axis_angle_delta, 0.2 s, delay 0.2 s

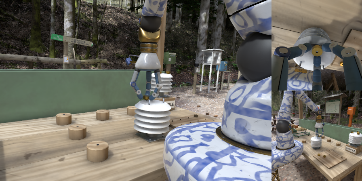R 424 8 140, 0 -1 -100, -26 -96 1, 26, tips 0 -21 146, 18 12 146, -17 11 146. Camera -109 438 266, 80 -57 -16, -58 -82 4

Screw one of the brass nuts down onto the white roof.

position: 0.0 0.0 -0.1; rotation: 0.00 0.01 1.00 48.9; gripper: 2.8; thumb: 0.0 0.0 0.1; index: 0.1 0.0 0.1; middle: -0.1 0.0 0.0
